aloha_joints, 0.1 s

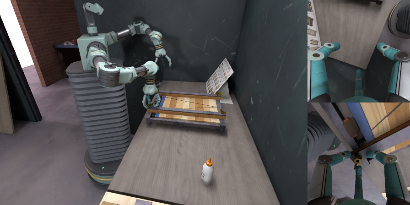R joints 66 80 -77 125 -131 101 -82, 344 -403 128, -1 0 -100, 8 -100 0, 45, tips 0 -30 146, 26 15 146, -27 15 146. L joints 107 18 -109 97 -110 80 -108, 547 33 240, 23 -8 -97, -93 -31 -20, 100, tips 0 58 147, 51 -29 146, -50 -29 147. Torso joints 431. Base. Camera 186 -1344 663, 16 86 -48, 98 -20 -3
[1.872, 0.322, -1.895, 1.685, -1.924, 1.401, -1.886, 0.70, 0.000, 0.058, 0.147, 0.051, -0.029, 0.146, -0.050, -0.029, 0.147, 1.148, 1.402, -1.347, 2.174, -2.278, 1.758, -1.424, 0.31, 0.000, -0.030, 0.146, 0.026, 0.015, 0.146, -0.027, 0.015, 0.146, 0.431, 0.000, 0.000, 0.000]

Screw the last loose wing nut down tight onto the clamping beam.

[1.872, 0.322, -1.896, 1.684, -1.924, 1.401, -1.887, 0.70, 0.000, 0.058, 0.146, 0.051, -0.029, 0.146, -0.051, -0.029, 0.146, 1.163, 1.405, -1.337, 2.151, -2.264, 1.766, -1.455, 0.32, 0.000, -0.030, 0.146, 0.027, 0.015, 0.146, -0.027, 0.016, 0.146, 0.431, 0.000, 0.000, 0.000]
